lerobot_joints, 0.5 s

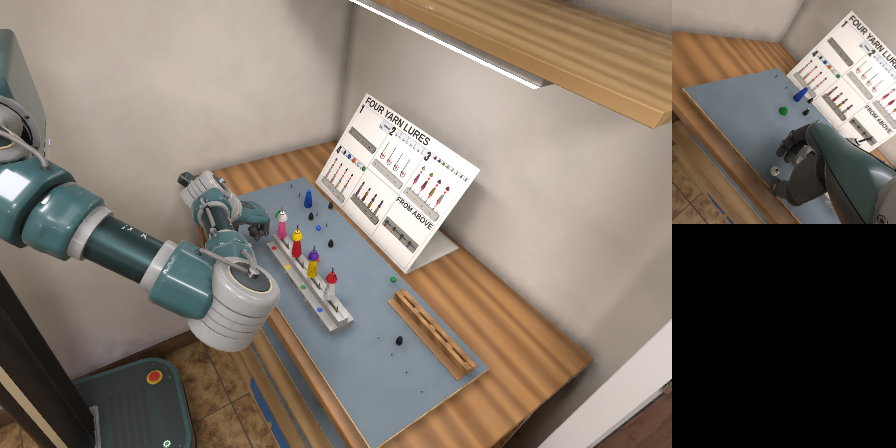R joints 60 36 -97 120 21 -69 74, 430 16 43, 0 0 -100, 92 39 0, 29, tips 15 24 125, 24 69 125, 6 68 125, -10 40 66, -22 39 59. Torso joints 738. Camera 239 -706 750, 39 65 -66, 89 -44 10
{"j1.pos": 60.2, "j2.pos": 36.4, "j3.pos": -96.6, "j4.pos": 120.0, "j5.pos": 20.9, "j6.pos": -68.6, "j7.pos": 74.1, "grip.pos": 31, "thumb_x.pos": 15.3, "thumb_y.pos": 24.4, "thumb_z.pos": 124.6, "index_x.pos": 24.0, "index_y.pos": 69.1, "index_z.pos": 125.0, "middle_x.pos": 6.3, "middle_y.pos": 68.4, "middle_z.pos": 125.0, "ring_x.pos": -9.7, "ring_y.pos": 40.1, "ring_z.pos": 65.7, "little_x.pos": -21.6, "little_y.pos": 39.4, "little_z.pos": 59.4, "t1.pos": 737.6}

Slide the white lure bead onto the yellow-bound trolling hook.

{"j1.pos": 58.7, "j2.pos": 36.2, "j3.pos": -97.1, "j4.pos": 118.4, "j5.pos": 19.0, "j6.pos": -67.5, "j7.pos": 74.1, "grip.pos": 17, "thumb_x.pos": 15.3, "thumb_y.pos": 31.4, "thumb_z.pos": 124.0, "index_x.pos": 24.0, "index_y.pos": 62.2, "index_z.pos": 125.1, "middle_x.pos": 6.3, "middle_y.pos": 61.5, "middle_z.pos": 125.0, "ring_x.pos": -9.7, "ring_y.pos": 40.0, "ring_z.pos": 65.7, "little_x.pos": -21.4, "little_y.pos": 39.4, "little_z.pos": 59.4, "t1.pos": 737.6}
